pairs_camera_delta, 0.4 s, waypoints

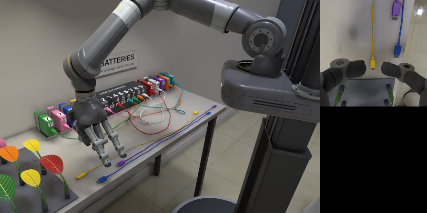R -230 134 821, -2 91 42, 75 29 -59, 22, tips 0 -24 157, 30 125 157, 0 22 160, -30 125 157. Base. Camera 608, 8 -89 -46

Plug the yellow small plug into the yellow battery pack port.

position x=-15 y=+32 z=-16 rotation rx=-0.2 ry=-2.9 rz=-0.9 grip=+1 thumb thumb_x=+0 thumb_y=+0 thumb_z=+0 index index_x=+0 index_y=+1 index_z=+0 middle middle_x=+0 middle_y=+0 middle_z=+0 ring ring_x=+0 ring_y=+1 ring_z=-1 | base forward=+0 left=+0 turn_left=+0.0
